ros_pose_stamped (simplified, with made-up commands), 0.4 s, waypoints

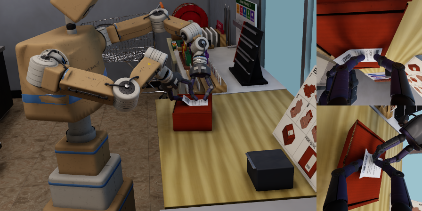R 447 126 117, 37 61 -70, 76 24 61, 29, tips 0 -24 146, 0 22 147. L 507 152 96, 6 -55 -84, 100 9 1, 20, tips 0 19 146, 0 -18 146. Base. Camera 734 -1489 669, -23 91 -34, 97 22 -7
right_pose: {position: {x: 0.4471, y: 0.1261, z: 0.1173}, orientation: {x: 0.481, y: 0.787, z: 0.386, w: 0.002}}
right_gripper: {position: 0.0293}
right_thumb: {thumb_x: 0.0000, thumb_y: -0.0236, thumb_z: 0.1464}
right_index: {index_x: 0.0000, index_y: 0.0223, index_z: 0.1469}
left_pose: {position: {x: 0.5075, y: 0.1524, z: 0.0964}, orientation: {x: 0.646, y: 0.708, z: -0.189, w: 0.214}}
left_gripper: {position: 0.0198}
left_thumb: {thumb_x: 0.0000, thumb_y: 0.0185, thumb_z: 0.1459}
left_index: {index_x: 0.0000, index_y: -0.0179, index_z: 0.1464}
base: {forward: 0.0000, left: 0.0000, turn_left: 0.000}

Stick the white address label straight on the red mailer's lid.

right_pose: {position: {x: 0.4380, y: 0.1250, z: 0.1177}, orientation: {x: 0.481, y: 0.787, z: 0.386, w: 0.002}}
right_thumb: {thumb_x: 0.0000, thumb_y: -0.0235, thumb_z: 0.1464}
right_index: {index_x: 0.0000, index_y: 0.0220, index_z: 0.1467}
left_pose: {position: {x: 0.5062, y: 0.1512, z: 0.0869}, orientation: {x: 0.646, y: 0.709, z: -0.190, w: 0.210}}
left_gripper: {position: 0.0225}
left_thumb: {thumb_x: 0.0000, thumb_y: 0.0215, thumb_z: 0.1469}
left_index: {index_x: 0.0000, index_y: -0.0175, index_z: 0.1472}
base: {forward: -0.0002, left: 0.0001, turn_left: 0.000}
